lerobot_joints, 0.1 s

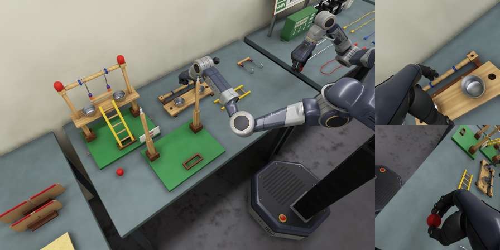R joints 36 59 -53 108 79 -111 -30, 383 -121 159, 0 -24 -97, 0 97 -24, 23, tips 15 26 124, 24 64 125, 6 65 125, -10 43 56, -22 42 51. L joints 47 71 -63 59 55 -66 5, 659 378 104, -3 0 -100, -100 -2 3, 95, tips 15 8 124, 24 -102 125, 7 -102 125, -10 -40 65, -21 -39 59. Torso joints 592. Base. Camera -29 900 951, 48 -35 -81, -60 -80 -1
{"right_j1.pos": 35.7, "right_j2.pos": 58.7, "right_j3.pos": -52.9, "right_j4.pos": 108.3, "right_j5.pos": 79.0, "right_j6.pos": -111.4, "right_j7.pos": -30.0, "right_grip.pos": 24, "right_thumb_x.pos": 15.2, "right_thumb_y.pos": 26.3, "right_thumb_z.pos": 124.1, "right_index_x.pos": 24.3, "right_index_y.pos": 64.3, "right_index_z.pos": 125.2, "right_middle_x.pos": 6.1, "right_middle_y.pos": 64.6, "right_middle_z.pos": 125.1, "right_ring_x.pos": -9.9, "right_ring_y.pos": 42.6, "right_ring_z.pos": 55.9, "right_little_x.pos": -21.6, "right_little_y.pos": 41.5, "right_little_z.pos": 51.2, "left_j1.pos": 46.6, "left_j2.pos": 70.9, "left_j3.pos": -62.5, "left_j4.pos": 58.7, "left_j5.pos": 55.4, "left_j6.pos": -66.5, "left_j7.pos": 5.4, "left_grip.pos": 99, "left_thumb_x.pos": 14.7, "left_thumb_y.pos": 8.5, "left_thumb_z.pos": 123.9, "left_index_x.pos": 24.0, "left_index_y.pos": -101.9, "left_index_z.pos": 125.2, "left_middle_x.pos": 6.7, "left_middle_y.pos": -101.9, "left_middle_z.pos": 125.3, "left_ring_x.pos": -9.6, "left_ring_y.pos": -40.1, "left_ring_z.pos": 65.4, "left_little_x.pos": -20.9, "left_little_y.pos": -39.4, "left_little_z.pos": 59.3, "t1.pos": 591.8, "forward.pos": 0.0, "left.pos": 0.0, "turn_left.pos": 0.0}

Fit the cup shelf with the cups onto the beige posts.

{"right_j1.pos": 35.7, "right_j2.pos": 58.7, "right_j3.pos": -52.9, "right_j4.pos": 108.1, "right_j5.pos": 79.0, "right_j6.pos": -111.4, "right_j7.pos": -30.2, "right_grip.pos": 9, "right_thumb_x.pos": 16.5, "right_thumb_y.pos": 37.8, "right_thumb_z.pos": 121.7, "right_index_x.pos": 22.5, "right_index_y.pos": 58.9, "right_index_z.pos": 123.5, "right_middle_x.pos": 5.9, "right_middle_y.pos": 57.5, "right_middle_z.pos": 122.4, "right_ring_x.pos": -10.1, "right_ring_y.pos": 42.1, "right_ring_z.pos": 56.2, "right_little_x.pos": -21.2, "right_little_y.pos": 41.5, "right_little_z.pos": 51.3, "left_j1.pos": 48.0, "left_j2.pos": 67.2, "left_j3.pos": -63.3, "left_j4.pos": 59.5, "left_j5.pos": 52.8, "left_j6.pos": -62.7, "left_j7.pos": 5.7, "left_grip.pos": 99, "left_thumb_x.pos": 14.8, "left_thumb_y.pos": 9.5, "left_thumb_z.pos": 124.5, "left_index_x.pos": 24.0, "left_index_y.pos": -101.9, "left_index_z.pos": 125.2, "left_middle_x.pos": 6.6, "left_middle_y.pos": -102.1, "left_middle_z.pos": 125.3, "left_ring_x.pos": -9.6, "left_ring_y.pos": -40.1, "left_ring_z.pos": 64.9, "left_little_x.pos": -20.7, "left_little_y.pos": -39.4, "left_little_z.pos": 59.3, "t1.pos": 591.9, "forward.pos": 0.0, "left.pos": 0.0, "turn_left.pos": 0.0}
